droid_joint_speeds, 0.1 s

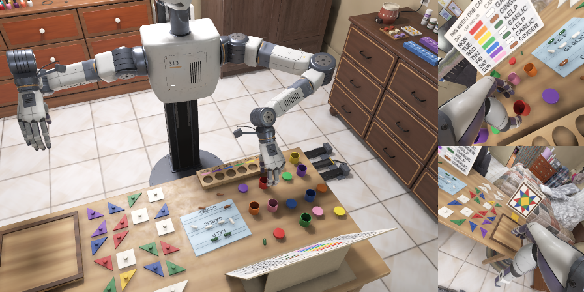R joints -38 73 82 119 89 -97 12, 354 -493 278, 0 0 -100, 100 0 0, 96, tips 15 -12 123, 21 106 124, 4 106 125, -13 107 122, -28 104 102. L joints 90 53 -102 120 -133 71 -98, 535 200 58, 0 1 -100, -100 -9 0, 50, tips 15 -15 124, 24 -79 125, 7 -80 125, -10 -41 66, -21 -39 59. Torso joints 577. Base. Camera 1266 -197 1025, -68 20 -71, 27 96 1

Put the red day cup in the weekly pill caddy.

[0.00, 0.00, 0.00, 0.00, 0.00, 0.00, 0.00, 0.00, 0.000, 0.000, 0.000, 0.000, 0.000, 0.000, 0.000, 0.000, 0.000, 0.000, 0.000, 0.000, 0.000, 0.000, 0.000, 0.00, 0.00, 0.00, 0.00, 0.00, 0.00, 0.00, 0.48, 0.000, 0.000, 0.000, 0.000, 0.000, 0.000, 0.000, 0.000, 0.000, 0.000, 0.000, 0.000, 0.000, 0.000, 0.000, 0.000, 0.000, 0.000, 0.00]
